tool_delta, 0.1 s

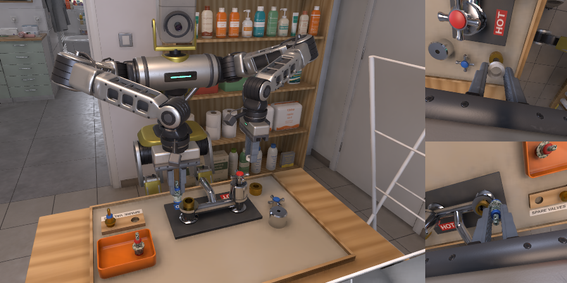R -82 458 648, 0 100 0, -95 0 -32, 16. L 127 442 803, 0 100 0, -27 0 96, 28. Base. Camera 1437, 1 44 90, 100 -2 0

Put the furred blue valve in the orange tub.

R519548502500500503484 L500500500500500500472 B500500500
